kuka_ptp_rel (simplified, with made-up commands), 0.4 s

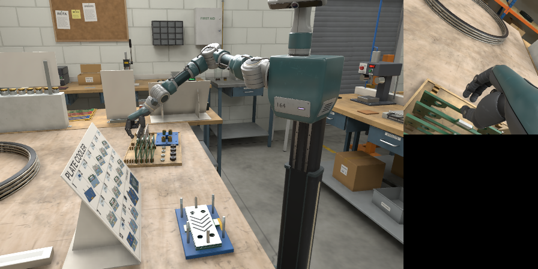R joints 64 113 -96 100 63 -22 53, 336 -628 116, 14 4 -99, 77 -63 8, 13, tips 15 33 124, 24 61 126, 6 61 125, -10 40 66, -22 39 60. Torso joints 814. Base. Camera 1009 478 545, -67 -67 -32, -71 71 0

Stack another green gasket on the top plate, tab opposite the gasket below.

PTP_REL {A1 -0.92, A2 0.45, A3 -0.15, A4 -1.16, A5 3.79, A6 1.37, A7 -1.24}
